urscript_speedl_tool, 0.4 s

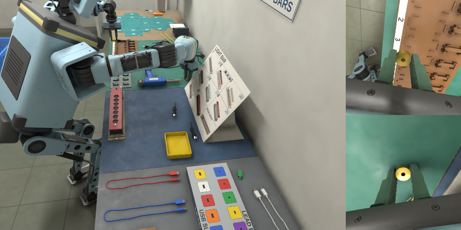R 120 756 1198, 0 100 0, 64 0 -77, 23. L -374 679 1544, 0 100 0, 99 0 12, 23. Base. Camera 770, 3 66 75, 100 -4 0

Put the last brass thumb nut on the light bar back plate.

speedl(in_tool([0.001, 0.002, -0.091, 0.00, 0.00, -0.23]), a=5) # right
rq_move(216) # right
speedl(in_tool([-0.059, 0.015, -0.002, 0.00, 0.00, 0.00]), a=5) # left
rq_move(216) # left
set_base([0.000, 0.000, 0.000])
